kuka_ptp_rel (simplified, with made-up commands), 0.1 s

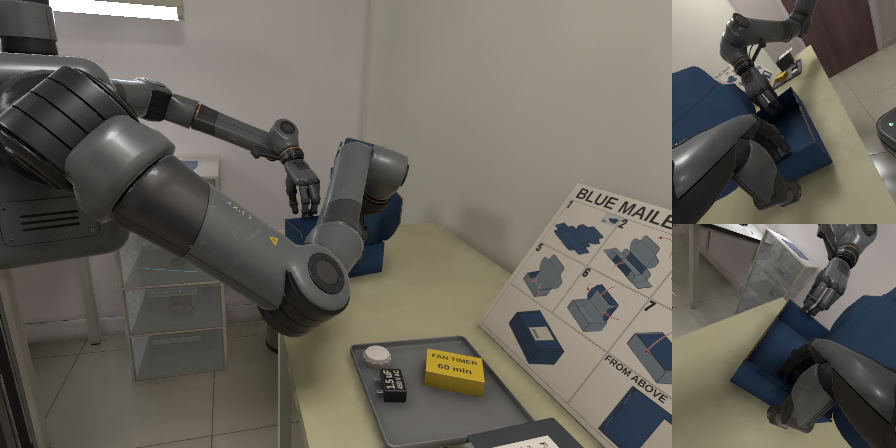R joints 41 28 -34 97 66 -83 -30, 561 -32 60, -1 -7 -100, 15 99 -7, 40, tips 17 18 123, 26 74 124, 6 75 124, -13 40 67. L joints 65 73 -82 78 -37 59 90, 566 214 85, 2 -10 -99, -7 99 -10, 42, tips 17 -17 123, 26 -77 125, 6 -74 123, -13 -40 67. Torso joints 623. Base. Camera 74 -711 407, 52 79 -32, 84 -53 4

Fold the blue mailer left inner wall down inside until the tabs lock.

R: PTP_REL {A1 0.09, A2 -0.06, A3 -0.02, A4 -0.20, A5 0.01, A6 0.04, A7 -0.07}
L: PTP_REL {A1 0.01, A2 -0.04, A3 -0.01, A4 -0.06, A5 0.00, A6 0.02, A7 0.00}
L: GRIP(47.8)
L: SET_middle({middle_x 0.0, middle_y -1.2, middle_z 0.3})
